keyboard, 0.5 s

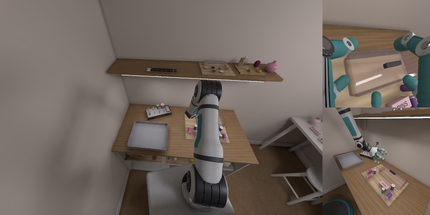R 378 812 713, 59 55 59, 55 26 -79, 92, tips 0 -54 146, 51 -17 146, 31 44 146, -31 43 146, -51 -16 146. Base. Camera 1822, 0 73 68, 100 0 0

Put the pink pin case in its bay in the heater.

> d90 f20 s66 e18
